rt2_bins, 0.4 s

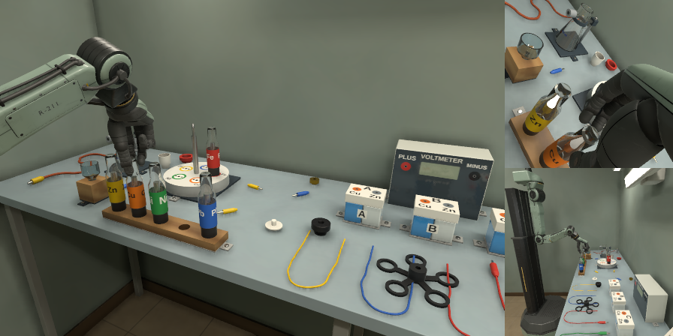R 475 44 156, 1 0 -100, 81 59 0, 38, tips 20 28 148, 31 85 150, 8 85 150, -13 48 79. Base. Camera 20 -583 427, 78 51 -37, 54 -84 -1

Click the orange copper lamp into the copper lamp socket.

0 128 128 128 128 128 128 187 128 131 128 128 125 128 128 125 128 128 128 128 128 128 128
